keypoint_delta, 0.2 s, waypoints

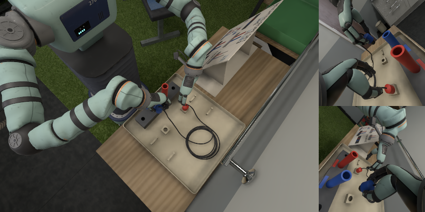R -8 563 207, 5 99 -14, 94 0 35, 22, tips 13 22 104, 21 56 106, 5 56 105. L 97 613 277, 9 100 -4, 32 1 95, 37, tips 12 -15 104, 20 -64 105, 6 -64 105. Base. Camera 1469, -1 93 36, 100 1 0

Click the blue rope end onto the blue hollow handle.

R487482521514501507486501496t501508499i499495499m500496499 L503539495507499495514500503t500500500i500500500m500500500 B500500500
